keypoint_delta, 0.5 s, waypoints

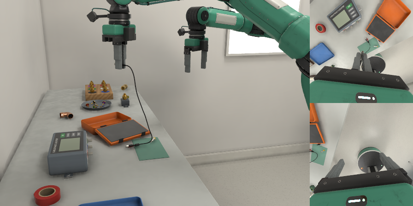R 171 205 1211, 0 100 0, 65 0 76, 110. L -107 143 896, -2 100 0, 48 1 88, 8. Camera 441, 0 28 96, 100 0 0

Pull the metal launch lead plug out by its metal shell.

R500500500500500500500500500 L510414526501500490501500510
